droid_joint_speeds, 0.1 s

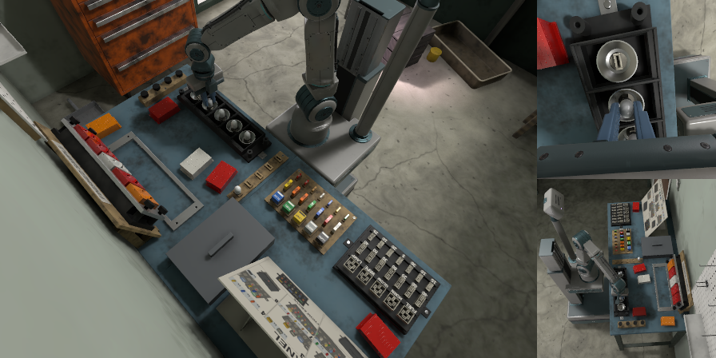R joints 21 4 -26 123 2 53 -134, 313 -266 53, 0 0 -100, -100 9 0, 19. Torso joints 367. Base. Camera 713 377 873, -36 -30 -88, -71 70 5

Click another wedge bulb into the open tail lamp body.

[0.00, -0.01, 0.00, 0.02, 0.00, -0.03, 0.01, 0.71, 0.002, 0.000, 0.000, 0.00]
